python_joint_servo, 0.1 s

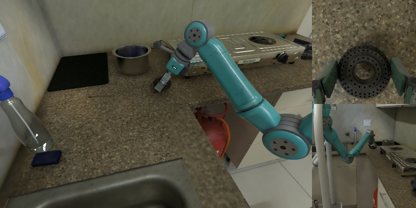R joints -35 27 103 11 -101 163, 830 426 903, 28 43 -86, 84 -54 0, 73. Camera 288 578 1265, 74 -18 -64, -24 -97 -1
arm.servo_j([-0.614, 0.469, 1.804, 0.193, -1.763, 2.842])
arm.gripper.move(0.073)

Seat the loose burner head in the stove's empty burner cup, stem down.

arm.servo_j([-0.594, 0.525, 1.840, 0.210, -1.846, 2.858])
arm.gripper.move(0.056)
